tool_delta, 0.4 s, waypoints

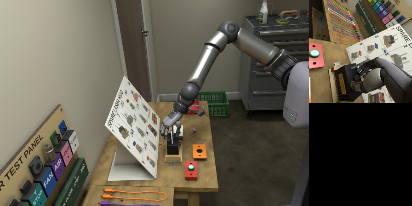R 14 639 832, 0 100 0, -91 0 -42, 28, tips 13 19 105, 18 59 105, 3 60 105, -10 60 102. Base. Camera 734, -5 49 87, 100 10 0

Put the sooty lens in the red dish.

R500500500500500500484t500509500i500491501m500492500r500492500 B500500500
